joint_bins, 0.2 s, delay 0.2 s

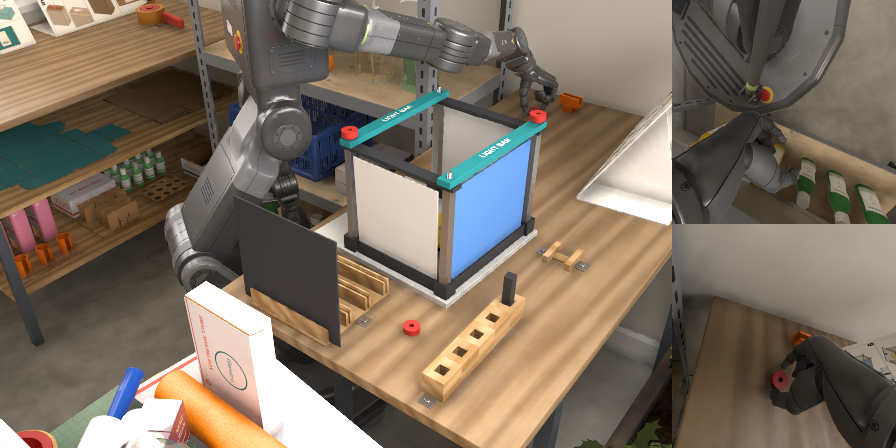R joints 70 -3 -87 31 47 -46 50, 671 -16 819, 0 0 -100, 100 2 0, 21, tips 15 22 124, 15 72 125, 6 43 74, -10 40 66, -21 39 60. L joints -2 15 -70 29 -26 -22 3, 56 309 388, 14 72 -68, -8 69 72, 27, tips 15 -17 124, 15 -76 126, 7 -44 74, -10 -40 66, -21 -39 59. Torso joints 337. Base. Camera -359 -1477 1629, 25 79 -56, 94 -33 -5

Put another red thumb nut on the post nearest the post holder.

128 128 128 128 128 128 128 36 128 129 128 128 126 128 128 128 128 128 128 128 128 128 128 128 128 128 128 128 128 128 72 128 128 128 128 128 128 128 128 128 128 128 128 128 128 128 128 128 128 128
